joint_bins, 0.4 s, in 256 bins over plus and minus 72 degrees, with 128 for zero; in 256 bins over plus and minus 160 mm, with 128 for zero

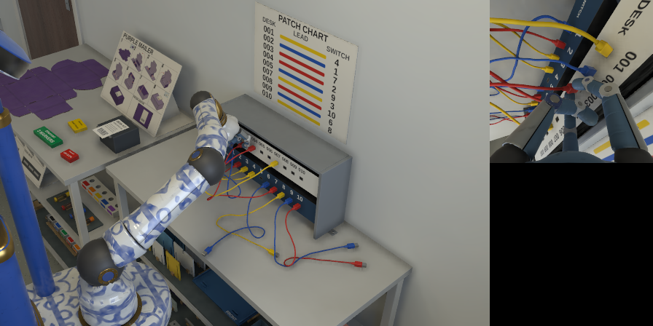R joints 3 62 76 76 89 -70 -111, 653 326 195, 56 7 -82, 82 9 57, 20, tips 0 28 102, 12 3 144, -12 4 144. Torso joints 501. Base. Camera -183 -1025 1291, 43 68 -59, 85 -53 0

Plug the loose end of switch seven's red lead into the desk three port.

127 129 128 125 128 128 126 8 128 128 128 128 128 128 128 128 128 128 128 128 128
